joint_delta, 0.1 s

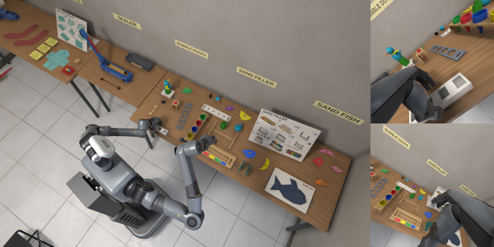R joints 31 82 4 131 80 -95 48, 492 -290 519, 0 0 -100, 100 0 0, 96, tips 17 -13 122, 29 106 123, 6 107 125, -18 107 121. L joints 9 46 -46 105 3 -58 69, 523 223 49, 0 -2 -100, -99 -17 1, 51, tips 17 -14 123, 27 -82 125, 6 -81 125, -13 -40 67. Torso joints 757. Base. Camera 79 -603 1798, 31 34 -89, 67 -74 -5

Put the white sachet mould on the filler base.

Rt500500500 L496486493472482523507492t500496500i500505500m500505500r500500500 B500500500
